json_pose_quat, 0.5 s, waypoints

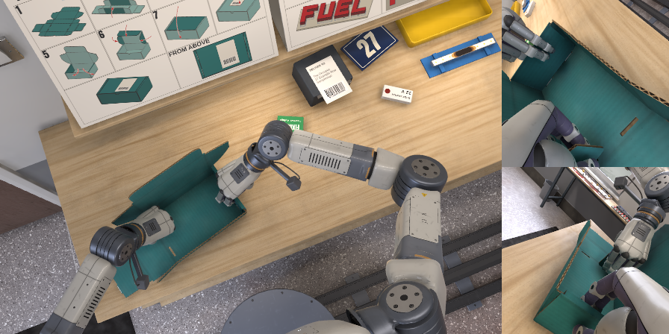R 461 -93 51, -2 15 -99, -13 98 15, 4, tips 15 40 123, 23 59 124, 6 59 123, -10 43 56, -22 42 51. L 480 117 18, 18 12 -98, -2 99 12, 0, tips 15 -38 124, 17 -51 125, 5 -49 123, -12 -46 120, -21 -46 107. Base. Camera 220 -25 1332, 22 -11 -97, -48 -87 -1
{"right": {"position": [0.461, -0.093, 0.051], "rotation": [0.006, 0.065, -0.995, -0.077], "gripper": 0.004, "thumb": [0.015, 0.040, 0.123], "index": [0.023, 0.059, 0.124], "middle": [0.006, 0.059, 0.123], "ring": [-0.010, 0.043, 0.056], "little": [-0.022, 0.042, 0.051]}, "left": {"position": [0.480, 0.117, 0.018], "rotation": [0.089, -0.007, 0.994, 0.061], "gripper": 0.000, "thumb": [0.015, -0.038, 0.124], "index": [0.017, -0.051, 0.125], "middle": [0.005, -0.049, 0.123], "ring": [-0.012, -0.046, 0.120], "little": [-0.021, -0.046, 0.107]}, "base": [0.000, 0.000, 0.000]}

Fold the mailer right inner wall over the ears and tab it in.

{"right": {"position": [0.464, -0.089, 0.031], "rotation": [0.007, 0.065, -0.996, -0.067], "gripper": 0.000, "thumb": [0.017, 0.050, 0.118], "index": [0.023, 0.055, 0.123], "middle": [0.006, 0.057, 0.122], "ring": [-0.010, 0.044, 0.055], "little": [-0.021, 0.041, 0.051]}, "left": {"position": [0.480, 0.121, -0.001], "rotation": [0.068, -0.007, 0.995, 0.068], "thumb": [0.019, -0.066, 0.111], "index": [0.020, -0.036, 0.118], "middle": [0.005, -0.046, 0.121], "little": [-0.027, -0.047, 0.108]}}
